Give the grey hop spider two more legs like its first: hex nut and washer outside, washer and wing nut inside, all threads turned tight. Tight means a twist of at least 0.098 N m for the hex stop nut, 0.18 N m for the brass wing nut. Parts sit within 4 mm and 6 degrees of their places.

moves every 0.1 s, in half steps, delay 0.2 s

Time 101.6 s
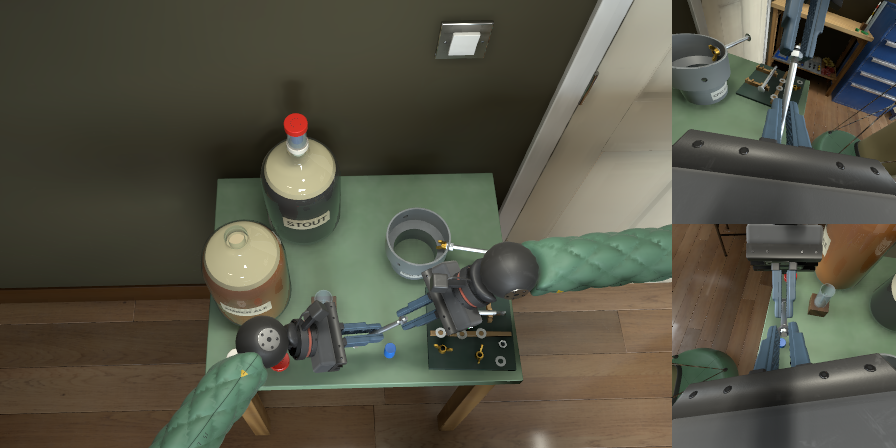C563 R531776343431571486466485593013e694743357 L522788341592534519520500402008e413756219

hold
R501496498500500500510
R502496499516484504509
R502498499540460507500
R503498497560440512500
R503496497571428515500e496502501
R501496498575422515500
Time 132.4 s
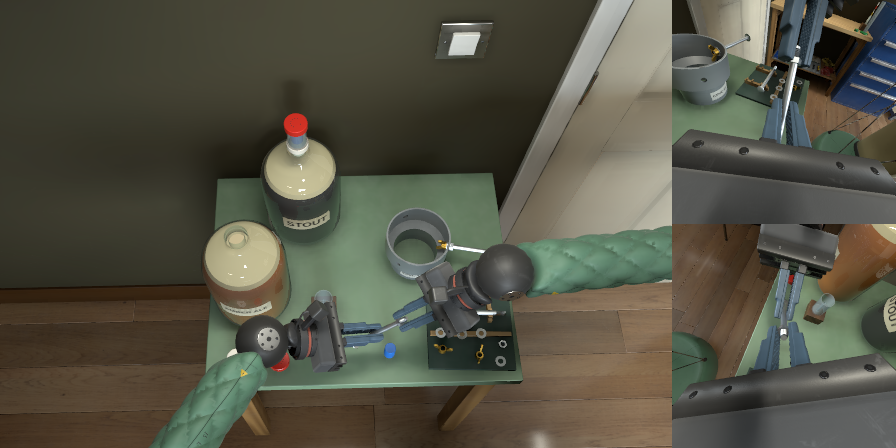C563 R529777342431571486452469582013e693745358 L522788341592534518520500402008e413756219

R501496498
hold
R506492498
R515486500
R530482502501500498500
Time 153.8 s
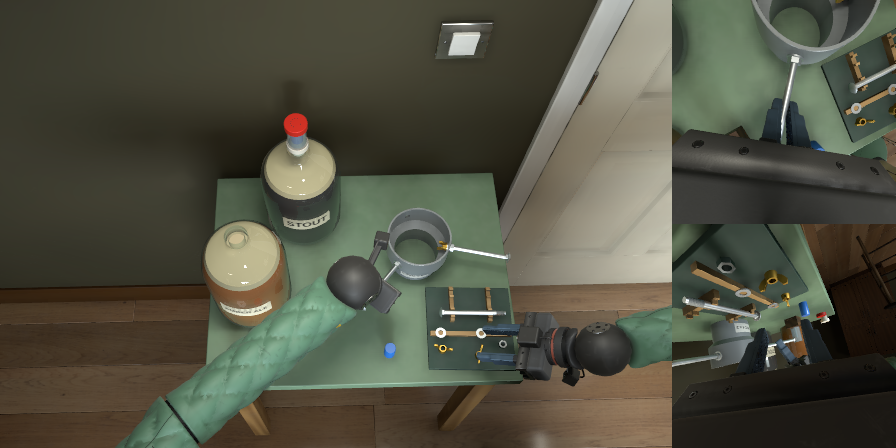C563 R570803340422558521471496404043e734739342 L523803369526591532578500437008e423743258

hold
hold
R502498499
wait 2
R502508499e495500504
R502520501
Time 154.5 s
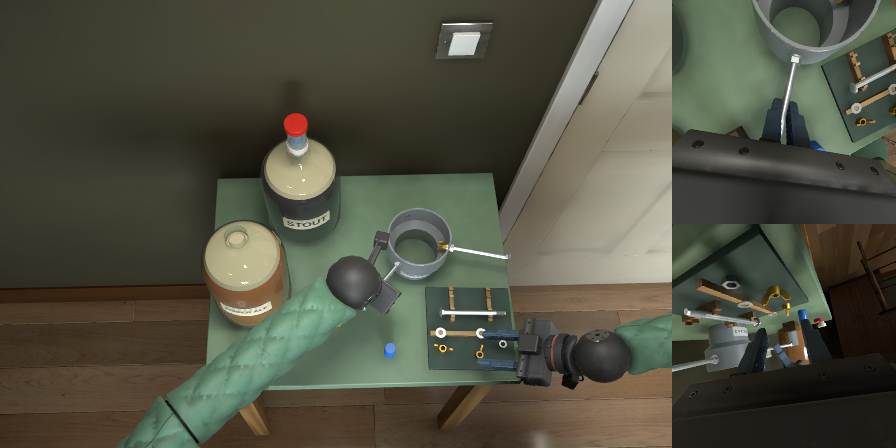C563 R570806339421557522473500404043e735744341 L523803369526591532578500437008e423743259

R502534501e497542497
R502540501e502562491
R502530499e504556491
R502518499e502544491
R501510498e500532494
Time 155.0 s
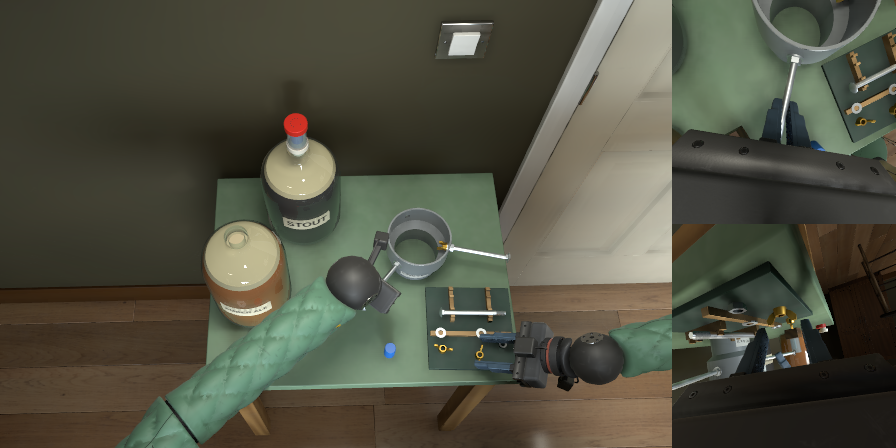C563 R571814340421558521473499404043e736751340 L523803369526591532578500437008e423743258

Re499520496
hold
hold
R502498499
R502498499500500500460
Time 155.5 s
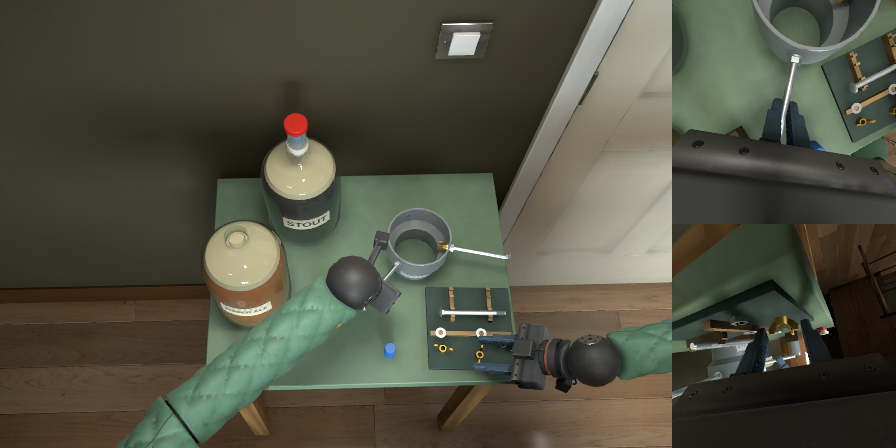C563 R570816340421557522473500404043e737759338 L523803369526591532578500437008e423743258

R502498499500500500460
R501498498502500499460
R501498498
R501498498500500500490
R501498498498500501490
R501498498500500500490
hold
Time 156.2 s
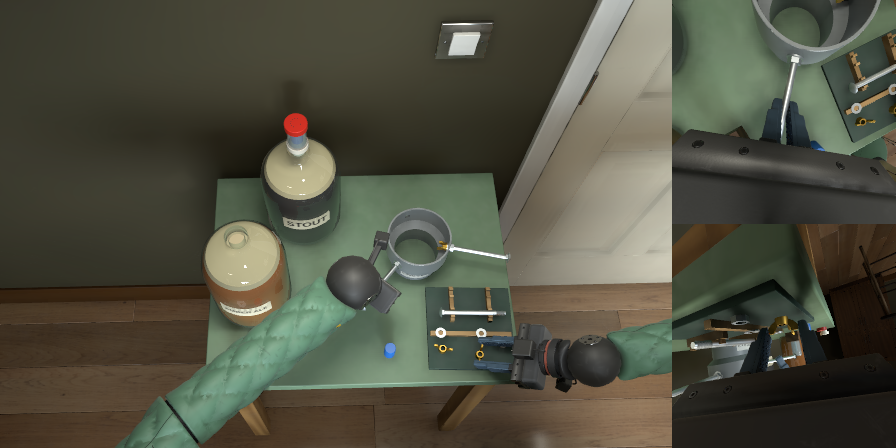C563 R571816340421558522473500404036e737759338 L523803369526591532578500437008e423743259

hold
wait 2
R501488498
R500476500498502501500
R498452507490504503500e495460510
R493430519480510502500e492436517
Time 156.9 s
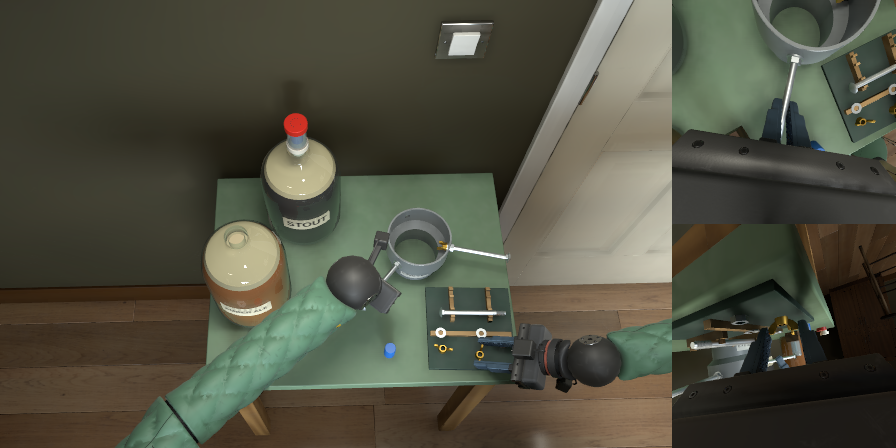C563 R571816340421558522473500404036e737759338 L523803369526591532578500437008e423743258

R485408540457520502500e480414523
R476396559436532502500e468404526
R471398573423540502500e462406528
R469406578418544499500e459454524 Le505506509
R467426580415546496500e453496526
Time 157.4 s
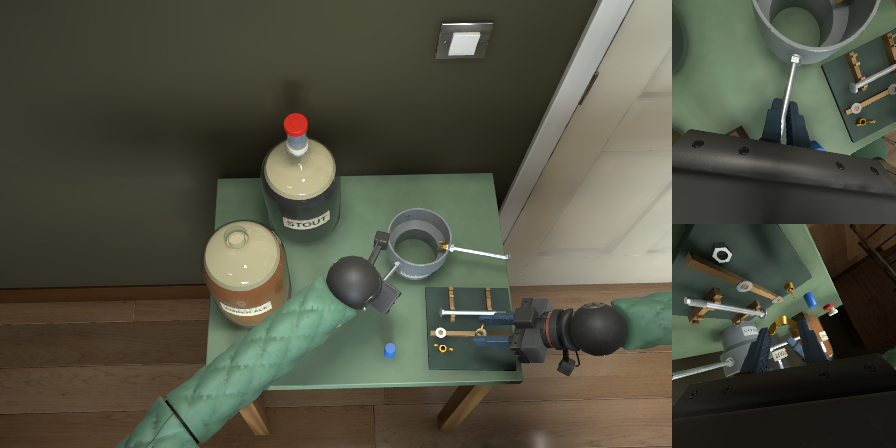C563 R567798348423562516460472412036e734742342 L523803369526591532578500437008e423743258

R468440582413550494500e444504529
R468464584412554490500e432498532 Le505506509
R468484582414556486500
R467506580419556480500
R467524579422554477500
